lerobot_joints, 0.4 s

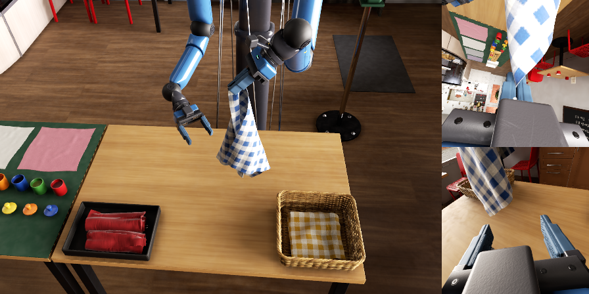R joints 13 -16 90 80 -53 -97, 466 -127 169, 71 64 -30, 67 -74 0, 80. L joints -4 31 110 46 -108 142, 585 25 495, 26 -71 -66, 94 35 0, 6. Torso joints 832. Base. Camera 1448 169 1156, -68 -15 -72, -18 98 -3
{"right_j1.pos": 13.3, "right_j2.pos": -15.6, "right_j3.pos": 90.1, "right_j4.pos": 79.5, "right_j5.pos": -53.0, "right_j6.pos": -96.5, "right_grip.pos": 85, "left_j1.pos": -4.3, "left_j2.pos": 30.5, "left_j3.pos": 109.7, "left_j4.pos": 45.9, "left_j5.pos": -107.7, "left_j6.pos": 142.2, "left_grip.pos": 6, "t1.pos": 832.1, "forward.pos": 0.0, "left.pos": 0.0, "turn_left.pos": 0.0}

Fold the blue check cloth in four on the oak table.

{"right_j1.pos": 13.3, "right_j2.pos": -15.6, "right_j3.pos": 90.1, "right_j4.pos": 79.5, "right_j5.pos": -53.0, "right_j6.pos": -96.5, "right_grip.pos": 85, "left_j1.pos": -4.3, "left_j2.pos": 30.5, "left_j3.pos": 109.7, "left_j4.pos": 45.8, "left_j5.pos": -107.7, "left_j6.pos": 142.2, "left_grip.pos": 0, "t1.pos": 832.1, "forward.pos": 0.0, "left.pos": -0.1, "turn_left.pos": 0.0}
